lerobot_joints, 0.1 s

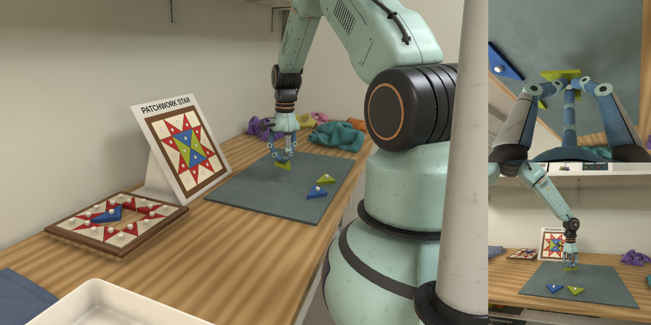R joints 50 43 92 5 42 0, 341 -426 82, -1 -1 -100, 59 -81 0, 8, tips 0 -12 146, 10 5 146, -11 7 147. Torso joints 308. Base. Camera -2 550 419, 42 -85 -33, -90 -45 1
{"j1.pos": 50.0, "j2.pos": 43.0, "j3.pos": 92.0, "j4.pos": 5.0, "j5.pos": 41.9, "j6.pos": 0.3, "grip.pos": 5, "thumb_x.pos": 0.0, "thumb_y.pos": -11.7, "thumb_z.pos": 146.4, "index_x.pos": 9.7, "index_y.pos": 5.4, "index_z.pos": 146.5, "middle_x.pos": -11.0, "middle_y.pos": 6.6, "middle_z.pos": 146.7, "t1.pos": 308.0, "forward.pos": 0.0, "left.pos": 0.0, "turn_left.pos": 0.0}

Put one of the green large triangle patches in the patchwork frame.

{"j1.pos": 45.0, "j2.pos": 38.5, "j3.pos": 100.9, "j4.pos": 5.7, "j5.pos": 37.5, "j6.pos": -3.1, "grip.pos": 0, "thumb_x.pos": 0.0, "thumb_y.pos": -6.2, "thumb_z.pos": 144.0, "index_x.pos": 3.6, "index_y.pos": 2.1, "index_z.pos": 143.1, "middle_x.pos": -4.2, "middle_y.pos": 2.7, "middle_z.pos": 143.0, "t1.pos": 308.0, "forward.pos": 0.0, "left.pos": 0.0, "turn_left.pos": 0.0}
